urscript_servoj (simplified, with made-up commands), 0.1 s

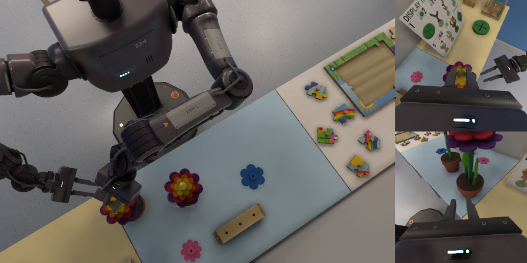R joints 21 118 -78 127 13 28 -120, 343 -329 121, 53 62 -57, 76 -65 0, 24. L joints 88 -6 -70 84 -71 -18 -75, 449 -263 291, 26 -59 -77, -92 -40 0, 22. Torso joints 720. Base. Camera 594 -74 1127, -23 15 -96, 53 85 0
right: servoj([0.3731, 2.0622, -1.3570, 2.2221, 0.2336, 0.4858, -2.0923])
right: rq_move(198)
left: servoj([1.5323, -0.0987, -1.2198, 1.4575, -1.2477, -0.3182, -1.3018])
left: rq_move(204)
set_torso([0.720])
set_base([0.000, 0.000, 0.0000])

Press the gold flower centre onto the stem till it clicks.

left: servoj([1.5326, -0.0998, -1.2200, 1.4585, -1.2480, -0.3198, -1.2992])
left: rq_move(252)
set_base([0.000, 0.000, -0.0002])
